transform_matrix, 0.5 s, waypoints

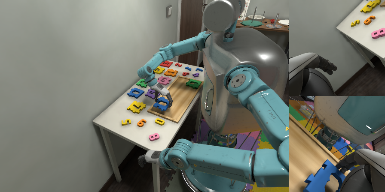R 373 -82 67, 0 0 -100, -88 48 0, 81, tips 15 0 124, 21 95 126, 4 95 126. L 409 381 104, 0 1 -100, -88 48 0, 96, tips 15 12 123, 21 -106 124, 4 -106 125. Base. Camera 385 764 766, 9 -79 -61, -100 -6 -7
right matrix: -0.484 -0.875 -0.001 0.373 -0.875 0.484 0.003 -0.082 -0.002 0.002 -1.000 0.067; gripper: 0.081; thumb: 0.015 0.000 0.124; index: 0.021 0.095 0.126; middle: 0.004 0.095 0.126
left matrix: -0.478 -0.878 0.000 0.409 -0.878 0.478 0.005 0.381 -0.005 0.002 -1.000 0.104; gripper: 0.096; thumb: 0.015 0.012 0.123; index: 0.021 -0.106 0.124; middle: 0.004 -0.106 0.125
base: 0.000 0.000 0.000

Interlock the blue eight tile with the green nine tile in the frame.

right gripper: 0.077; thumb: 0.015 0.002 0.125; index: 0.021 0.094 0.126; middle: 0.004 0.093 0.126
left matrix: -0.478 -0.878 0.001 0.409 -0.878 0.478 0.006 0.381 -0.005 0.002 -1.000 0.105
base: -0.101 -0.109 -0.002
